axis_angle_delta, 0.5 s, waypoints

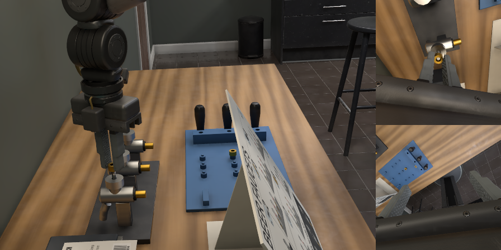R 456 20 511, 0 0 -100, 0 -100 0, 110. L 496 610 143, 0 0 -100, -99 10 0, 16. Camera 67 1291 552, 35 -85 -40, -93 -36 -5

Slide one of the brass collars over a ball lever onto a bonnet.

right position: 0.0 0.0 0.0
left position: 0.0 0.0 -1.7; rotation: 0.62 -0.79 0.00 0.5; gripper: 1.0
